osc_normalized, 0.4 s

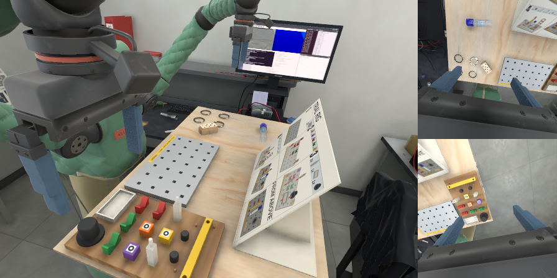R 650 -577 1401, 0 0 -100, 0 -100 0, 110. L 628 118 1403, 0 0 -100, 0 -100 0, 110. Base. Camera 840 -732 1581, -29 80 -52, 92 38 6

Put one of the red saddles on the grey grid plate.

[0.012, -0.016, -0.013, 0.001, 0.000, 0.000, -1.00, 0.012, -0.016, -0.004, 0.000, 0.000, 0.000, -1.00, -0.406, 0.185, 0.169]
